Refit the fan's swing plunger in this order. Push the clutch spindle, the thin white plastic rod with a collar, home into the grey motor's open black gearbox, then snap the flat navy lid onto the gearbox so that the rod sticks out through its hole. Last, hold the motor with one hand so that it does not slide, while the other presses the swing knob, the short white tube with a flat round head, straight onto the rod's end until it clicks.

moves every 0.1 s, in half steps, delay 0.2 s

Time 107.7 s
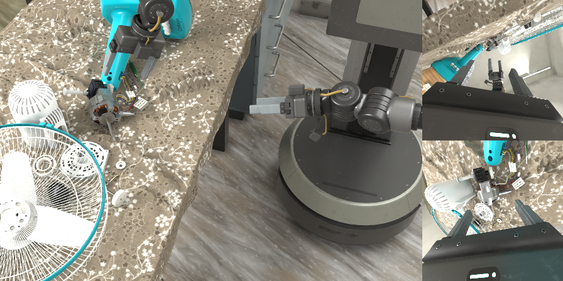C552 R443752501457589484583546531094e473672570 L522760482404522515474442423077e646736443

hold
R500500500
R498502499
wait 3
R508504508501502494500
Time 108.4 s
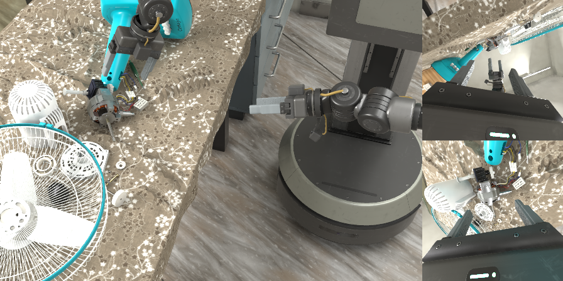C552 R442752501457589484583546531094e473673570 L522760482404523515474442423077e646736443

R515512519503506487500
R524522531505510478500e498502511
R532530540507514470500e502498510
R537532545508514465500e499504513
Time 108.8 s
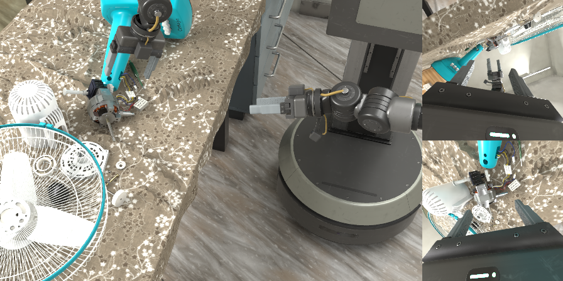C552 R445755505464593487588538529094e473673571 L522760482404522515474442423077e646736443

R538532547510516465500e499504513
R538532547510516465500e498502511
R537534545508516465500e496512509
R532538538507514468500e490526511
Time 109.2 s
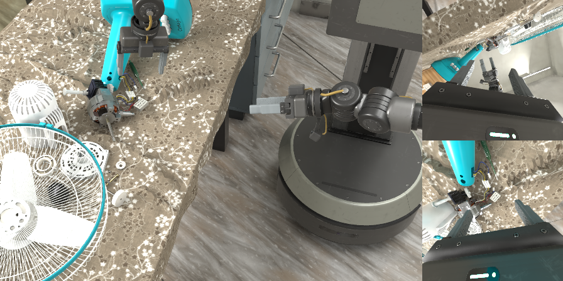C552 R453762514488599496597513520094e472674574 L522760482404523515474442423077e646736443

R525544529507514468500
R515552521505512470500
R509556512504510472500
R503546505504508481500
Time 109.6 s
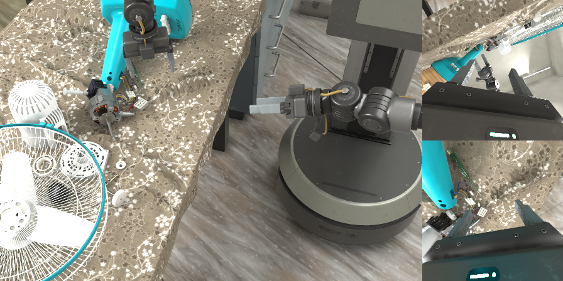C552 R458771520510599500599490510094e470680575 L522760482404522515474442423077e646736443

R501530504501506487500
R500514502
R502504500
R502500500500500500500
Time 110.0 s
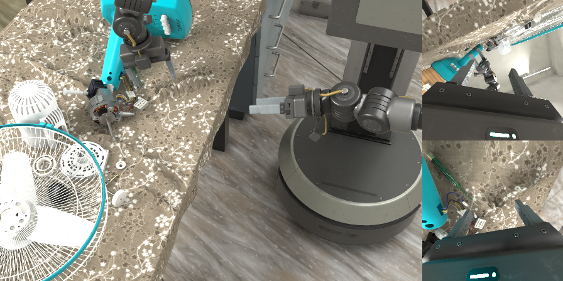C552 R459778521521598501598479506094e468685573 L522760482404523515474442423077e646736443

hold
hold
hold
R504508499
R506518499
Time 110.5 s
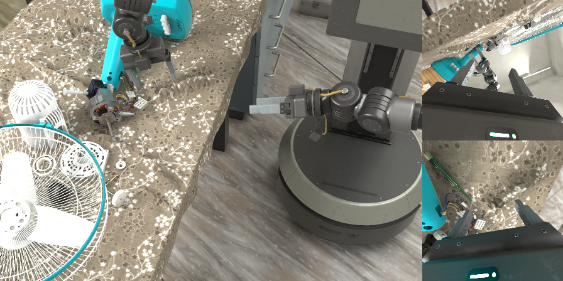C552 R459778521521598501598479506094e468685573 L522760482404522515474442423077e646736443

R506524501
R502524501
R500520500
R500514500
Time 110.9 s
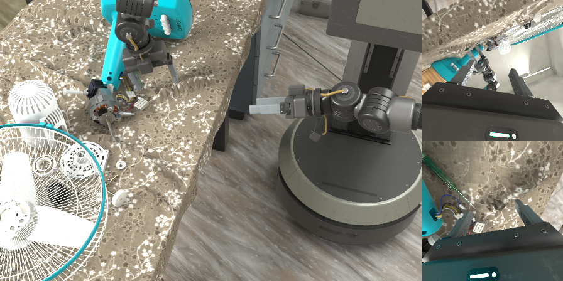C552 R460782521521598501598479506094e467687573 L522760482404523515474442423077e646736443

R500506502
R499502504
R499500506
R499500506
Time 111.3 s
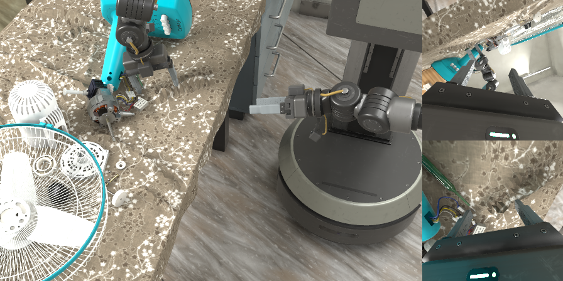C552 R460784521521598501598479506094e467689573 L522760482404522515474442423077e646736443

R497500505
R496500501
R495498497
R495498497
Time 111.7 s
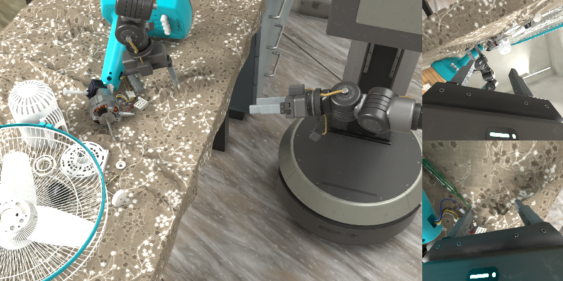C552 R459785522521598501598479506094e467689573 L522760482404522515474442423077e646736443

hold
R500500498
R501500496
R503500493
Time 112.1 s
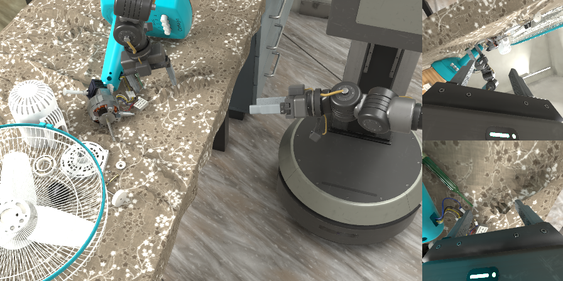C552 R458784522521598501598479506094e467689572 L522760482404522515474442423077e646736443

R503500493
R501500494
R497498495
R495498495
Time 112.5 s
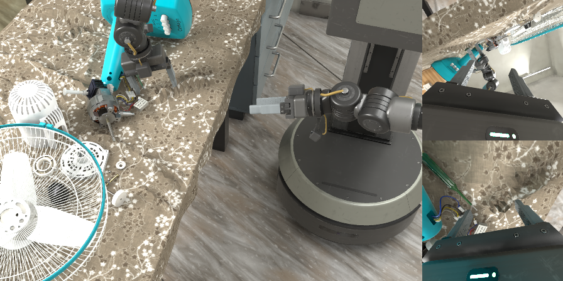C552 R459785521521598501598479506094e467688571 L522760482404522515474442423077e646736443

R493498496
R493500497
R493500497
R495500497
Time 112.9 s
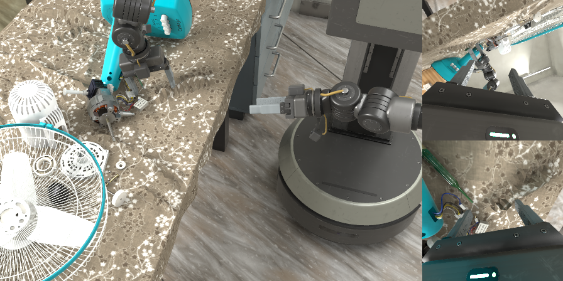C552 R457784520521598501598479506094e467688570 L522760482404522515474442423077e646736443

hold
hold
hold
hold
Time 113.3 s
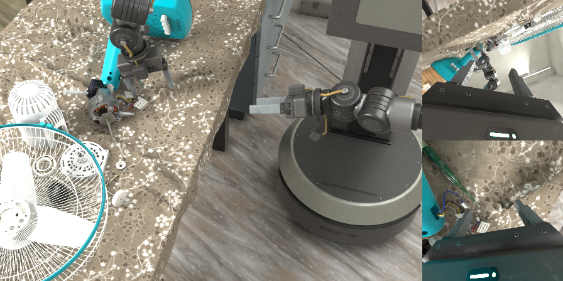C552 R456784519521598501598479506094e467688569 L522760482404522515474442423077e646736443

hold
R500492502
R502482501
R506464501
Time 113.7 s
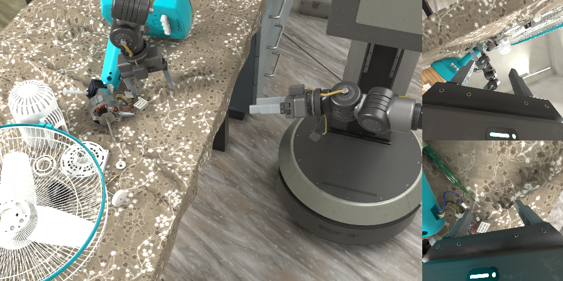C552 R456784519521598501598479506094e467688569 L522760482404522515474442423077e646736443

R508446500
R511430502
R513420503
R513422503e522444507
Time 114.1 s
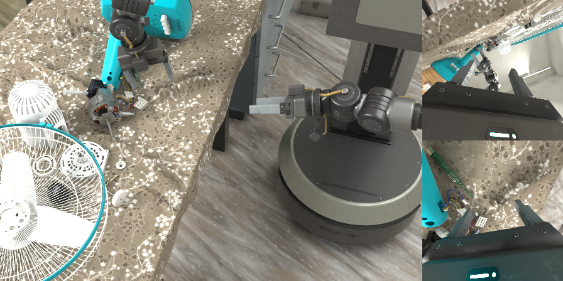C552 R458774520521598501598479506094e469683572 L522760482404522515474442423077e646736443

R513432503e525442502
R509450502
R504470501
R502486500
